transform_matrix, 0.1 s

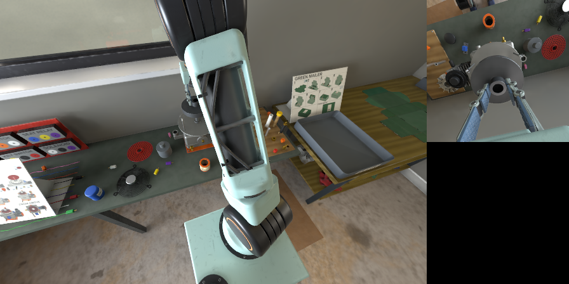R 586 -7 1086, 17 -1 -98, 3 100 0, 41. Base. Camera -8 111 1540, 57 -20 -79, -33 -94 0
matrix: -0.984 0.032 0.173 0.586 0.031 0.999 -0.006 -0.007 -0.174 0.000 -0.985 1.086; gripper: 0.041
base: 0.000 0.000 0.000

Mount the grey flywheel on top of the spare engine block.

matrix: -0.983 0.032 0.182 0.585 0.031 0.999 -0.009 -0.006 -0.182 -0.003 -0.983 1.084; gripper: 0.031
